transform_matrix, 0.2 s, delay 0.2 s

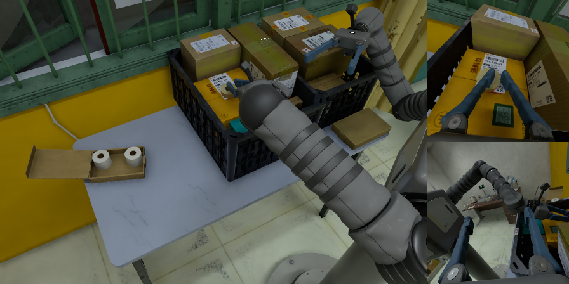R 384 -250 405, 12 99 -7, 97 -13 -22, 124. L 664 -184 227, 77 -41 -49, -44 -90 6, 15. Camera 209 605 1020, 36 -52 -78, -82 -57 0
right matrix: 0.226 0.967 0.118 0.384 0.042 -0.131 0.990 -0.250 0.973 -0.218 -0.070 0.405; gripper: 0.124
left matrix: 0.468 -0.438 0.767 0.664 -0.169 -0.897 -0.409 -0.184 0.867 0.061 -0.494 0.227; gripper: 0.015

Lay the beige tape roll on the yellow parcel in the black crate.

right matrix: 0.225 0.967 0.119 0.383 0.041 -0.132 0.990 -0.250 0.973 -0.218 -0.069 0.405
left matrix: 0.478 -0.429 0.766 0.665 -0.172 -0.901 -0.398 -0.182 0.861 0.058 -0.505 0.221; gripper: 0.000
